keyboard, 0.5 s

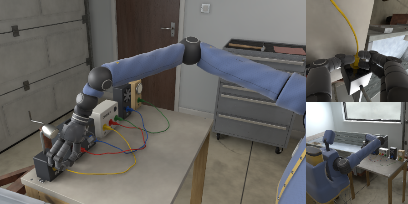R -325 617 760, -35 85 -39, -31 -49 -81, 7, tips 0 -17 159, 15 12 159, -15 14 161. Base. Camera 667, 1 42 91, 100 -2 0

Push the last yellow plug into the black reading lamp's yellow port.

> d3 r2 z21 thumb 0 -8 0 index 0 8 1 middle 0 8 1
